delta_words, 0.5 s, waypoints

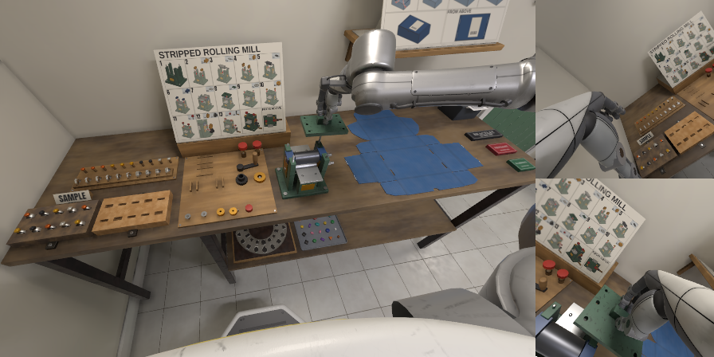R 173 378 535, 1 100 -2, -15 2 99, 10, tips 16 38 134, 25 64 136, 5 63 136, -11 46 60. L -569 152 218, 0 100 0, 16 0 -99, 104, tips 9 10 133, 25 -112 135, 6 -113 135, -11 -113 131. Base. Head -9 51. Camera 597, 0 78 62, 100 0 0

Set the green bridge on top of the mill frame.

R left 52 down 1 near 68 tipnear 1 ccw 1 close 10t503531486i498484494m501484492r500499501 L left 1 near 1 tipaway 0 B500500500
